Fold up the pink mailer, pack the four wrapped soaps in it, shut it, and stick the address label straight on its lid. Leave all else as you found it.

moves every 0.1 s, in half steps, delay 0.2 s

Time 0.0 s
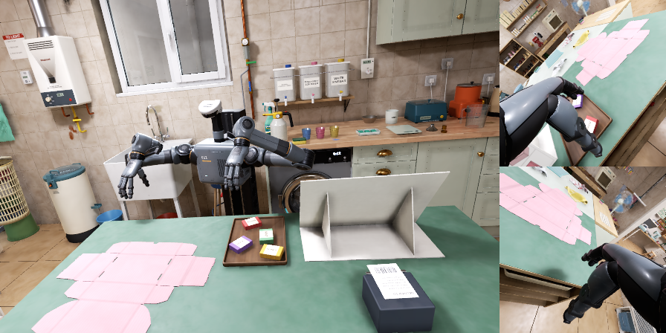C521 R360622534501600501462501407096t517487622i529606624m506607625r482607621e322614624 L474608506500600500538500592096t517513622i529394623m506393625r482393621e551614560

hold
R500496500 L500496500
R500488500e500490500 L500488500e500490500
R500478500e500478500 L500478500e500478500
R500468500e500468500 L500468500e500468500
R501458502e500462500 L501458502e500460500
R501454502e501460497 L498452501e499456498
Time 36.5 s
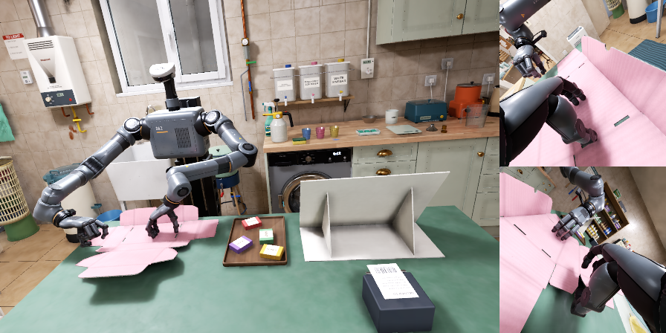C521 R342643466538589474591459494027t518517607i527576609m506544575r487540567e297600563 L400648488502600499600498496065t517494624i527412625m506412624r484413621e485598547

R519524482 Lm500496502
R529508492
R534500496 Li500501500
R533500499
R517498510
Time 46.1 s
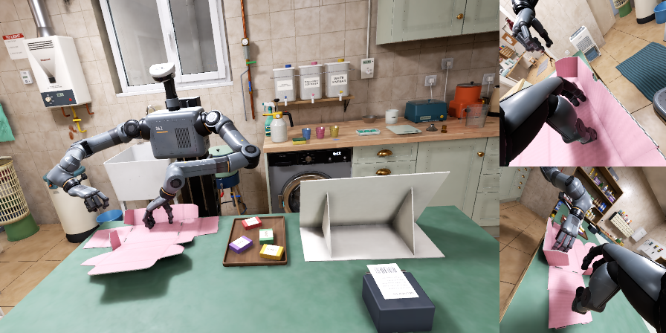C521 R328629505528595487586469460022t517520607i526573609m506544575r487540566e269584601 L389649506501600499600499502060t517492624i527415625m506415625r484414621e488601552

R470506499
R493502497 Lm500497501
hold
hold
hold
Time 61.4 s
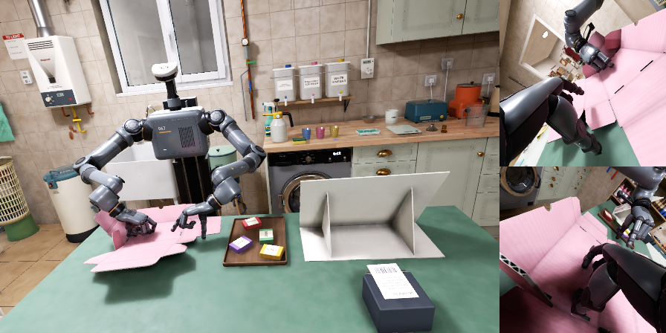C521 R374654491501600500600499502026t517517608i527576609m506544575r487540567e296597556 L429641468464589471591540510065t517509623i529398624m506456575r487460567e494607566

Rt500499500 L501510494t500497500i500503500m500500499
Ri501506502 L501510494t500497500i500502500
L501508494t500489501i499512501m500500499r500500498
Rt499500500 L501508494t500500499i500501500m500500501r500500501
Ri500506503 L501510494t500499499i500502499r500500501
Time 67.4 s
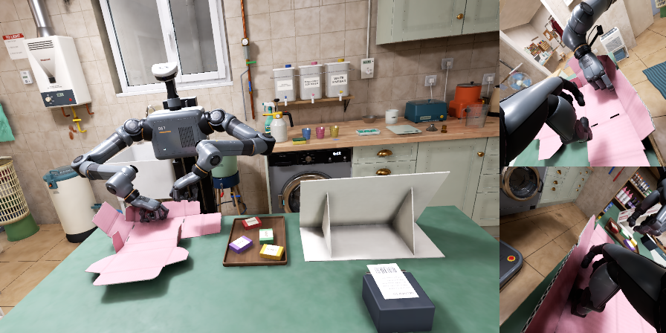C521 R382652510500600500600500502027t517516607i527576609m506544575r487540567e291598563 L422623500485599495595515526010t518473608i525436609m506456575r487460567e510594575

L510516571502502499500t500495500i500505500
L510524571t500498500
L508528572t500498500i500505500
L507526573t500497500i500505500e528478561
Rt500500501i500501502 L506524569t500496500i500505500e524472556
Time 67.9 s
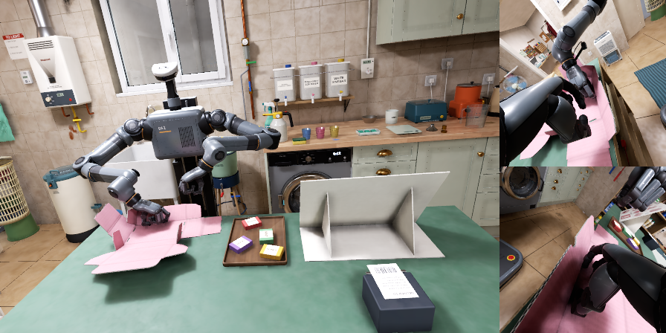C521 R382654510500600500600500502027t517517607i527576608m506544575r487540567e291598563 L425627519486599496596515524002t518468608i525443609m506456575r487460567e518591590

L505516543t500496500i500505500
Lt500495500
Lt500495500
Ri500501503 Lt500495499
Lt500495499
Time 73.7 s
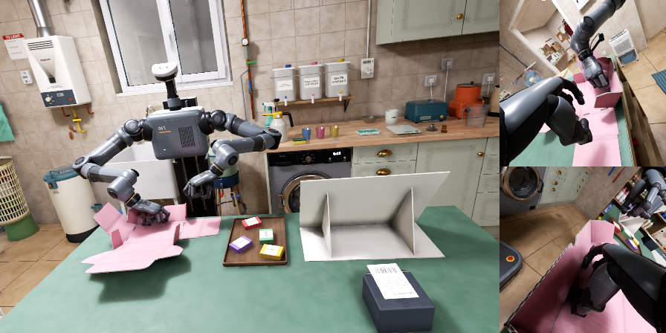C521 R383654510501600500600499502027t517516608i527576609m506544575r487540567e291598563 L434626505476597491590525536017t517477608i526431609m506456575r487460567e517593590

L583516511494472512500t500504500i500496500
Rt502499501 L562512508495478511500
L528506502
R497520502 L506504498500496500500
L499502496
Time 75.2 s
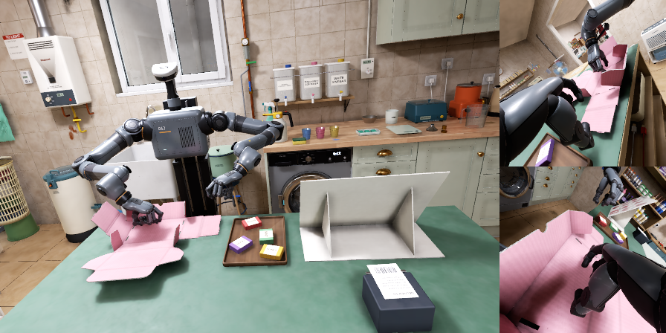C521 R381644492500600501600500497028t518516608i527578610m506544575r487540567e297595554 L455629507470593478575537555026t517483608i527424609m506456575r487460567e522589611

R509522426
R508550451
R503560473
R500552486
R498532494e509504499
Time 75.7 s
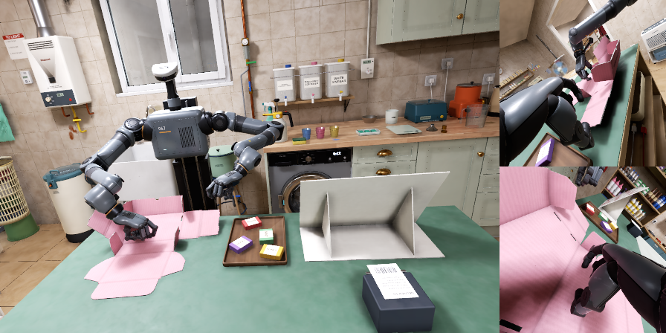C521 R383649469500600501600500497027t518517607i527576609m506544575r487540567e316595542 L455629507470593478575537555026t517483608i527424609m506456575r487460567e522589611

R499512498
hold
hold
L494530499500502500500
L490558500
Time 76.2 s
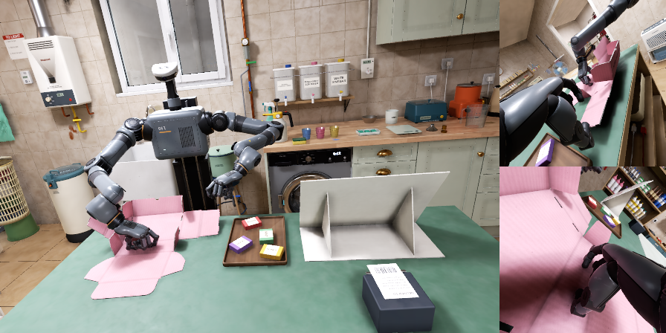C521 R383654468500600500600500497027t518517607i527576608m506544575r487540567e318595542 L455629507469593478575537555026t517483608i527424609m506456575r487460567e522589611

Ri500500501 L490568500
L489564498
Ri500501502 L475544488500502500500
R498500501 L461520476
R496478505 L455510470
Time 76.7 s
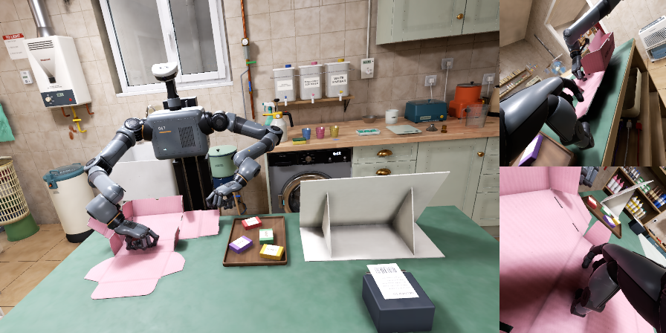C521 R383654468500600500600500497027t518517607i527575608m506544575r487540567e317595542 L452644507469593479575537554026t517483608i527424609m506456575r487460567e519598609

R491458516 L458508471
R481458542i500500499 L474502484e494506477
R469472568
R462488575
R462500568
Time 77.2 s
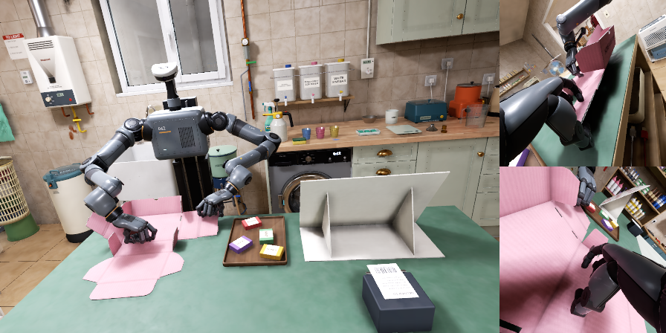C521 R381647474499600500600501496027t518517607i527576610m506544575r487540567e306594547 L443646500469593479576537554026t517483608i527424609m506456575r487460567e516601601

R468516552502500499500
R475530537
R485542520
R493546507
R498530501e503504501
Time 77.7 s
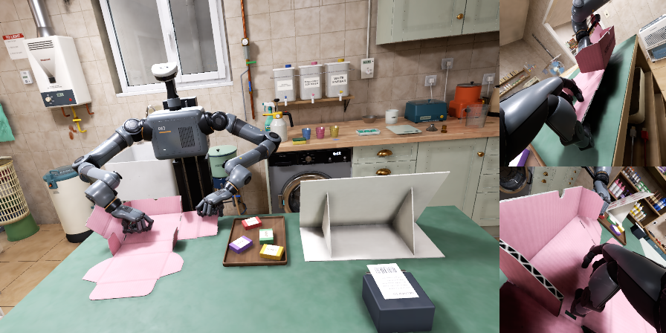C521 R372651489500600500600500496027t518517607i527576609m506544575r487540567e295597557 L443646501469593479576537554026t517483608i527424609m506456575r487460567e516601601

R498512501 Lt501501500
Ri500500501
hold
Rt499500501i500500502
hold
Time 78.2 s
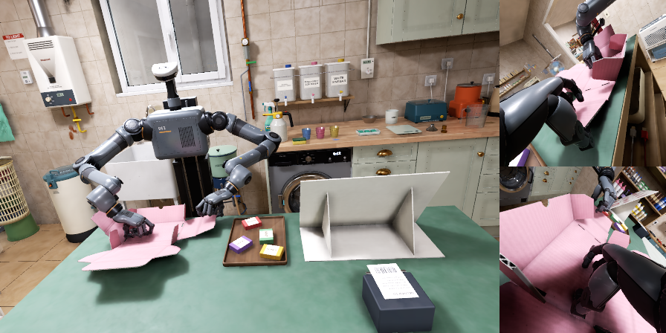C521 R372654489500600500600500496027t518517607i527576608m506544575r487540567e295597557 L443646501469593479576538553027t518484608i527424609m506456575r487460567e516601602

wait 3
L489476491502514496500t500499500
L476450480503528493500
Ri500501502 L469438476504532492500
L463440482506532491500i500501500
L455440487505530489500t500498500
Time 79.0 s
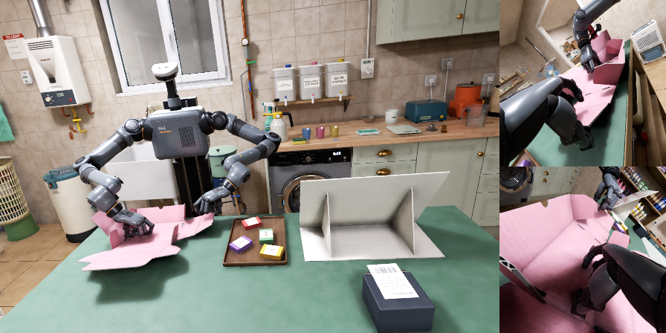C521 R372654489500600500600500496026t517517608i527575609m506544575r487540567e295597557 L440639499469594484583535543027t518484608i527424609m506456575r487460567e515599592

L449442489504530488500t500499500i500502500
L442448489504528488500t500495499i500503499m500500499r500500499
Ri500502502 L434456489504526488500t500491498i499508497m500500497r500500497
L430464490503522491500t501484496i499513495
Rt499499500 L427470490502516492500t501485496i499513495m500500497r500500497
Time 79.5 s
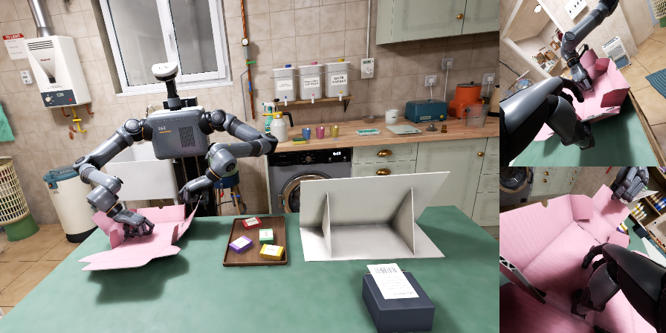C521 R372654489501600500600499496026t517517608i527575609m506544575r487540567e295597557 L428625497475597494594525522025t518483608i526426609m506456575r487460567e509596577

L425482493502510492500t501486496i499510496m500500497r500500497
L423494497502504492500t500495499i500503500m500500497r500500497
Rt500499500 L428510498t500496500i500503502m500500497r500500497
Ri500503502 L436526498t499511504i501494506m500500505r500500505
L444542500i501493505
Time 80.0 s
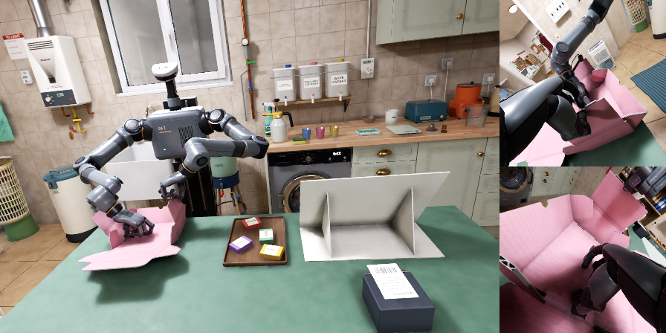C521 R372654489501600500600499496027t517516608i527575609m506544575r487540567e295597557 L407619496484599500598516509000t519465604i525441604m506456570r487460561e495595559

L454552500t498510504i500494503
Rt501500500 L467564501t499505502
L480562499
Rt501501500 L501514497t500502501i500502499e504500502
L520466498t500498501i499507496m500500498r500500499
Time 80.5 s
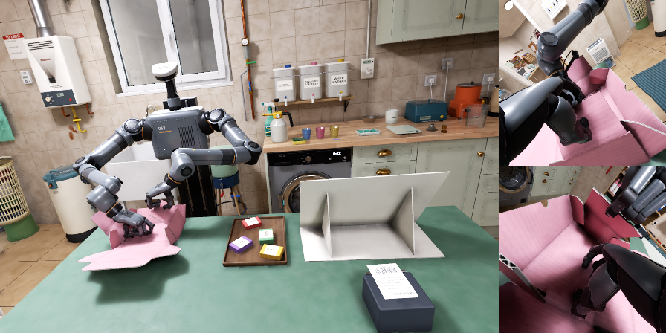C521 R372654489501600500600499496027t517516608i527576609m506544575r487540567e295597557 L395630496484599500598516509013t517475607i526434610m506456575r487460567e489599557

L542444498t501494500i499509496m500500497r500500497
L552440498t501492498i500507497
L557444497500500500500t501496499i500502499r500500499
L554448497500498500500t500503501i501495502m500500501r500500501
L544456501502492499500t499509502i501490502m500500503r500500503
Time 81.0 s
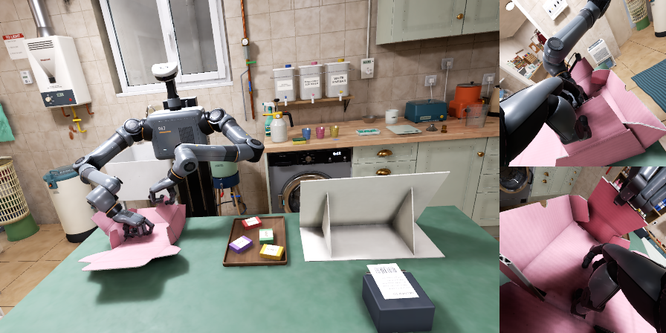C521 R372654489501600500600499496027t518517607i527576609m506544575r487540567e295597557 L401622496484599499598516510005t518470606i525440607m506456572r487460564e493596558

Rt499500500 L532466504502486496500t499505501i500494502
L515476507502476496500t500507501i501493501
L504484509501468494500t500503500i500497500
L501488512503466493500t500505500i500495500
Ri500503502 L500488510503466493500t500502500i500498500
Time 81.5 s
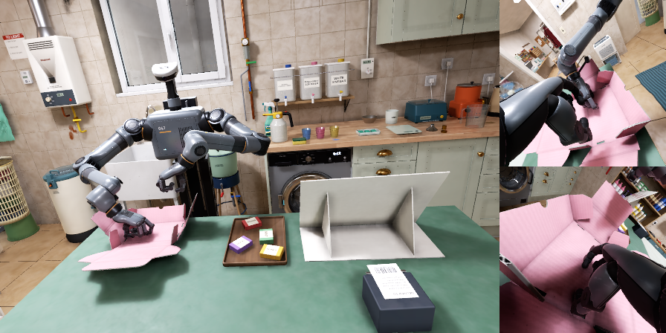C521 R372654489501600500600499496026t517517607i527576609m506544575r487540567e295597557 L411611497487599498596514524016t517476608i526431609m506456575r487460567e502590563

L500488510503466493500t500504500i500496500
L500490510501470494500e512484506
Rt500499500 L502494506501482497500
hold
Ri500503503 L501502497
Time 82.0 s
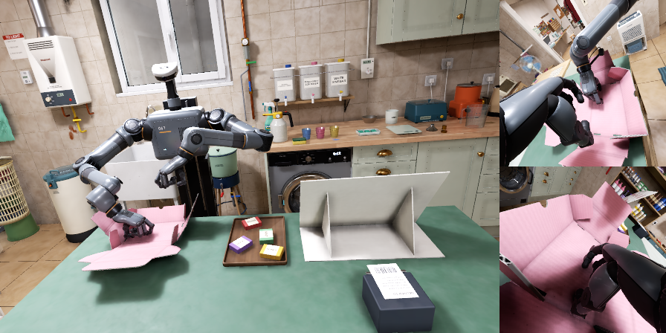C521 R372654489501600500600499496026t517517607i527576609m506544575r487540567e295597557 L412608500493600496586508550023t517481607i526427609m506456575r487460567e505587565

hold
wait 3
L501502497
hold
hold
hold
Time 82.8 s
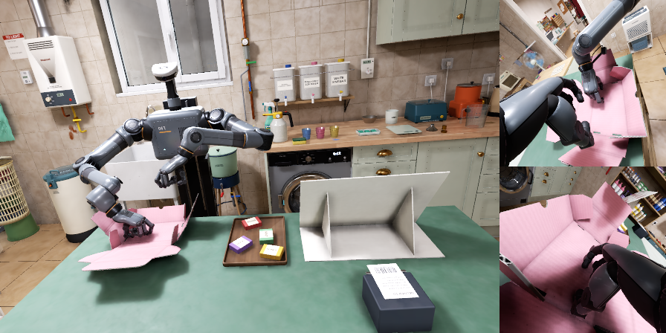C521 R372654489501600500600499496027t517516607i527576609m506544575r487540567e295597557 L412608501493600496585508552024t517481607i526426609m506456575r487460567e505587565

Lt500501501i500499502
Ri500504502 Lt500505508i500493510m500499511r500501505
Lt499515514i501481515m500490531r500499524
Lt500526513i502475512m500462546r499473549
Lt500525508i502480506m500440538r496445549
Lm500447519r495436529
Li501494499m500473502r497462509
Lt500503499m500489499r498482498
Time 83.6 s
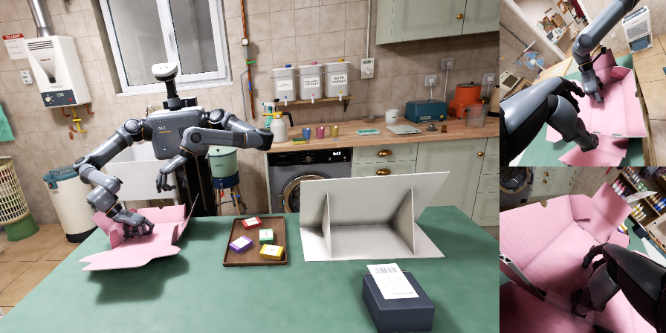C521 R372654489501600500600499496027t517516607i527576609m506544575r487540567e295597557 L412608501493600496585508552076t517505623i528400624m506425622r486439615e505587565

Lr499492498
hold
L497504502502494499500t500494502i499505501m500505500r500503499
L491506511502486499500m500505500
L487508516500480500500t500492502m500505500
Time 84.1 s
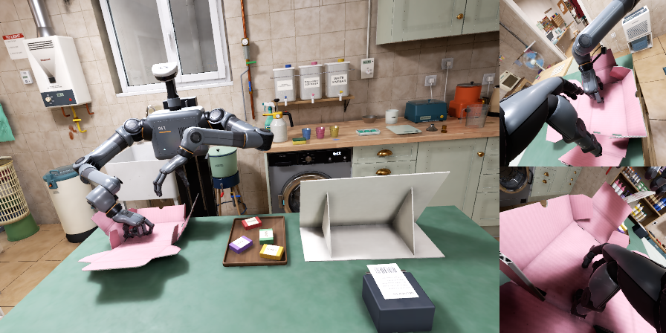C521 R372654489501600500600499496027t517516607i527576609m506544575r487540567e295597557 L412608501494600496585507552096t517513622i529395624m506393625r482394621e505587565

Ri500503503 L486510519500478500500i500501499m500505500r500504500
L486510519501480502500t500496500i500499499m500505500r500505500
L486508519501480502500t500497499i500498498m500505500
L487508516500478500500t500497499i500502498m500505500r500505500
L487510516500480500500t500496500m500505500
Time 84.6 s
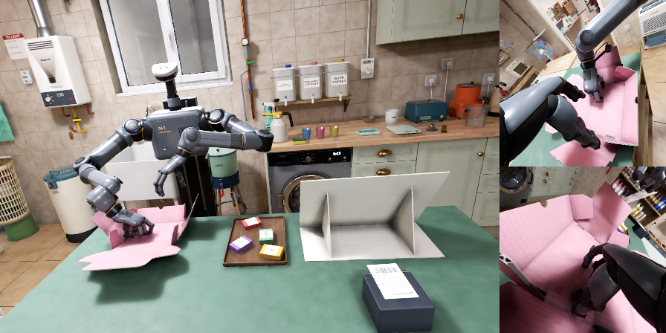C521 R372654489501600500600499496027t517516607i527576609m506544575r487540567e295597557 L409610506494600496574507567083t517503624i528406627m506402625r483403621e505589566

L486510519500480500500t500495500i500503498m500505500r500505500
L486510519500480500500t500494500i501495499m500501500r500503500
L487510516500480500500t500483500i500502501m500505500r500503500
L487510516502478499500t500497500i500504500r500504500
Ri500504502 L486508519502478499500t500498500i499509499m500505500r501505500
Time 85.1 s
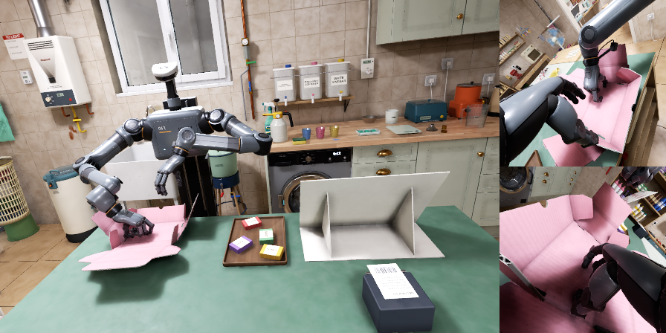C521 R372654489501600500600499496027t517516607i527576609m506544575r487540567e295597557 L405612510495600495561507579073t517497624i528408625m506408625r483409621e503592566

L485508517500480500500t500498500i500498500m500501500r500503500
L486510515500480500500t501483499i500502501m500504500r500502500
L485514513500480500500t500499500i500502500m500502500r500503500
L484518511500480500500t499500500i499507499m500505500r501505500
Ri500504503 L484518511500480500500t499505500i499506499m500505500r501505500
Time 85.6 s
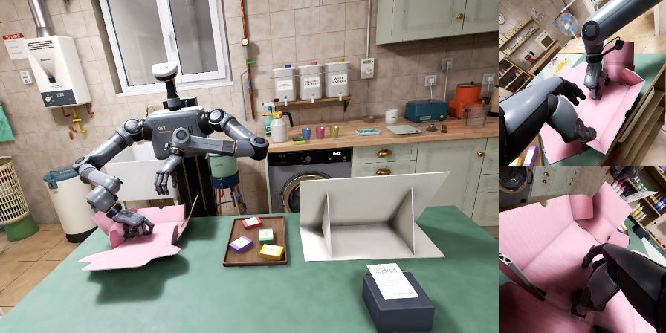C521 R372654489501600500600499496027t517516607i527576609m506544575r487540567e295597557 L402615516496600494542507591054t517483624i527411626m506414625r484414621e497598562

L484518511500480500500t500499500m500505500r500505500
L482518510502480499500i500505500m500505500r500504500
L482518510502480499500t500497500i500505500m500505500r500505500
L482518510500480500500t500497500i500505500m500505500e471510486
L484518509500480500500t500496500i500505500m500505500r500504500
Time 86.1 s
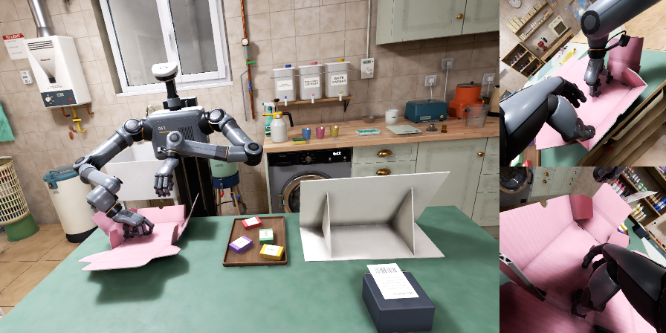C521 R372654489501600500600499496027t517516607i527576609m506544575r487540567e295597557 L397620519498600494525507597050t517485624i527418625m506420625r484420621e491602559

L485518510500480500500t500496500i500505500m500504500r500504500
L487516509500484500500t500496499m500502499
Lt501483497i499510498m500505499
Lt500498500i500503500m500501500
Lt501489498i499507499m500504500
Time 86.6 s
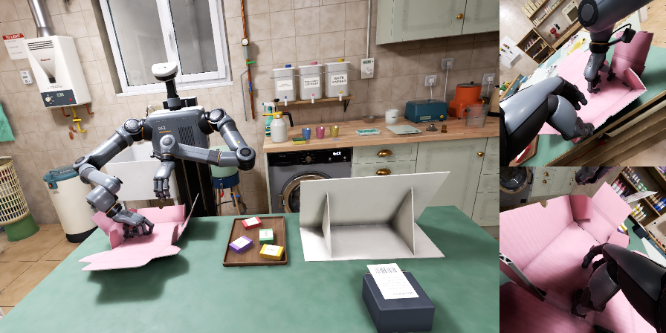C521 R372654489501600500600499496027t517516607i527576609m506544575r487540567e295597557 L393624522499600493507507599038t517480624i526426625m506426625r485426621e483605557

Lt499508502i500496501m500498501
L499512498t500506501
L497532499t499508501
Ri500503502 L496548498t500503500m500499500r500501500
L496554498
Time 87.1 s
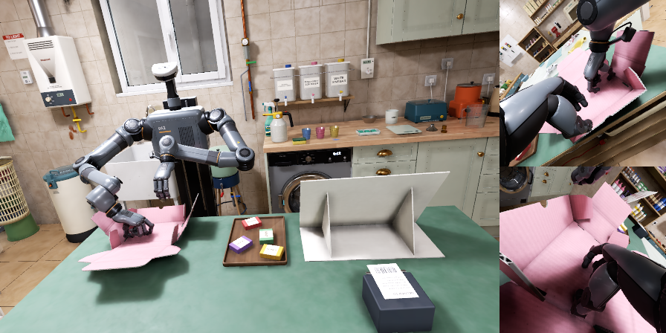C521 R372654489501600500600499496027t517516607i527576609m506544575r487540567e295597557 L393626522499600493507507600033t517477624i526429625m506427625r485427621e483606557

L497552499m500501500
L497552499e504508509
L497540495t500497500i500502500r500503500
L499516488t501487498i499508499m500504499
L499498484t500496500i500505500m500505500r500504500
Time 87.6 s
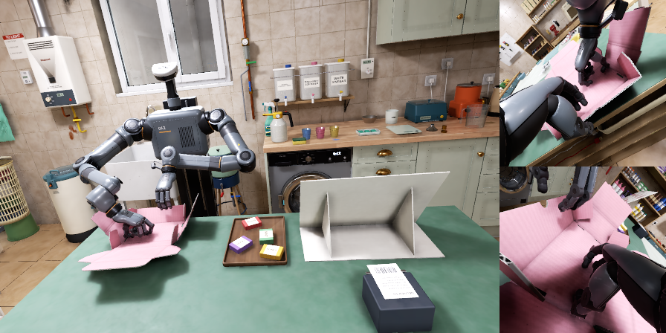C521 R372654489501600500600499496027t517516607i527576609m506544575r487540567e295597557 L392640522499600493507507600035t517479623i526428625m506428625r485428621e483609560

Ri500504502 L500494483t500493499i500505499m500503499
L500494483t501486496i499509498m500506499r500505500
L500496483t503471489i499517495m500509497r501506500
L499496481t503473489i499515495m500509497
L499494481t503477489i499513495m500508497
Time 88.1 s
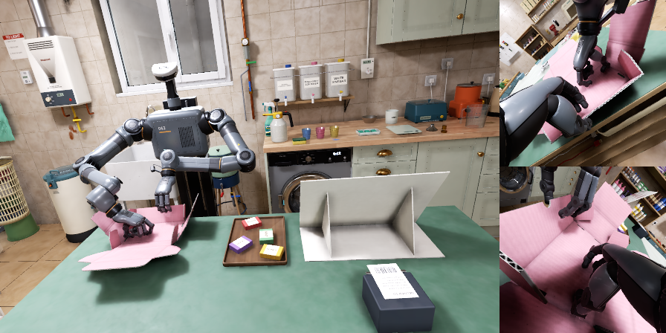C521 R372654489501600500600499496027t517516607i527576609m506544575r487540567e295597557 L392640519499600493507507600019t517469622i525436624m506433624r486432621e483608560

L500494483i499515493
Rt500501500 L500496483t504478489i498520492m500508498r500502500
Rt501501500 L500496486t504478488r500505500
Ri500503503 L499496488t504477488i498521491m500508498r501506500
Lt504475487i498521490m500509497
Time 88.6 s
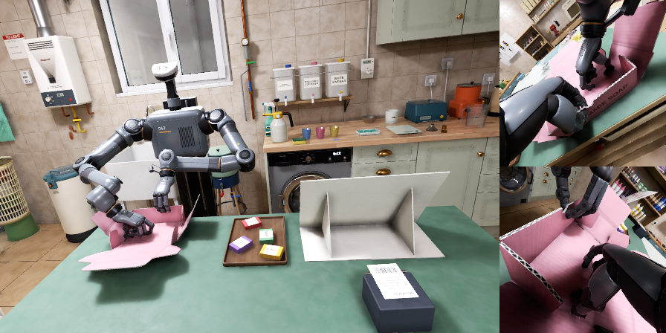C521 R372654489501600500600499496027t517516607i527576609m506544575r487540567e295597557 L392639514499600493507507600000t518455619i525441623m506441622r486438621e483607558

L499498496r500504500
Lt504474486i498522490m500509496
Lm500510496r500505498
L501500497t505473485r500506498
L501506497
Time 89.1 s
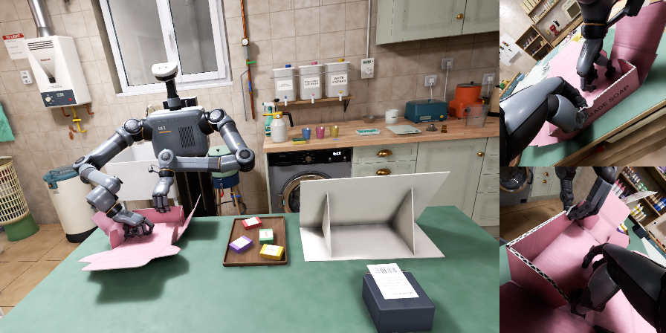C521 R372654489501600500600499496026t518517607i527576609m506544575r487540567e295597557 L392638513499600493507507600000t517456620i524442624m506443623r487444621e482607558

L501512497
L502514499502500499500
hold
hold
R493484497
R487452495501502502500
